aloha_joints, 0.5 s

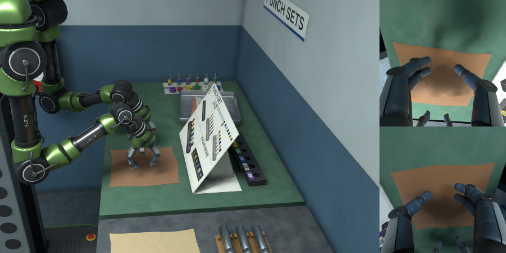R joints -23 -11 125 -15 -77 -159, 422 -109 892, 0 0 -100, -100 0 0, 44, tips 0 -31 146, 12 31 147, -12 30 147. L joints -29 -9 123 -20 -79 -152, 419 78 892, 0 1 -100, 100 2 0, 45, tips 0 31 146, 12 -31 147, -12 -31 147. Torso joints 644. Base. Camera 380 -1304 1798, 15 84 -52, 99 -15 4
[-0.501, -0.161, 2.153, -0.341, -1.377, -2.661, 0.36, 0.000, 0.031, 0.146, 0.012, -0.031, 0.147, -0.012, -0.031, 0.147, -0.394, -0.192, 2.185, -0.256, -1.342, -2.776, 0.35, 0.000, -0.031, 0.146, 0.012, 0.031, 0.147, -0.012, 0.030, 0.147, 0.644, 0.000, 0.000, 0.000]

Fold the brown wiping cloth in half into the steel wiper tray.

[-0.532, -0.179, 2.043, -0.354, -1.259, -2.600, 0.35, 0.000, 0.031, 0.146, 0.012, -0.031, 0.147, -0.012, -0.031, 0.147, -0.355, -0.234, 2.094, -0.238, -1.204, -2.785, 0.35, 0.000, -0.031, 0.146, 0.012, 0.031, 0.147, -0.012, 0.030, 0.147, 0.644, 0.000, 0.000, 0.000]
